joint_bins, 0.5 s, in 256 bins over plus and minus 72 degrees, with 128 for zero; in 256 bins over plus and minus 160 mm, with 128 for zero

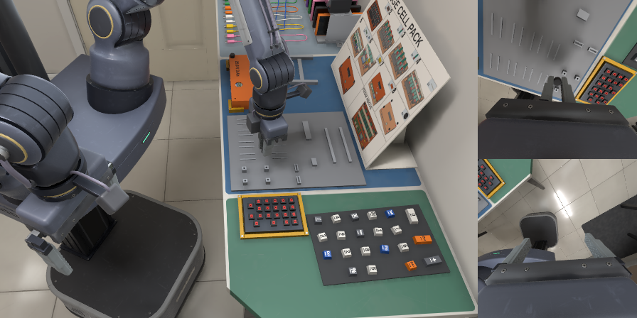R joints -20 -4 -16 116 -23 70 12, 327 -263 277, 0 0 -100, 0 -100 0, 110. L joints -5 41 1 107 -34 39 79, 447 155 73, 0 0 -100, 70 -71 0, 14. Torso joints 541. Base. Camera 629 -432 777, -25 58 -77, 92 40 1

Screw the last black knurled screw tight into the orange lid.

128 128 128 128 128 128 128 255 122 110 99 152 144 113 200 1 128 128 128 128
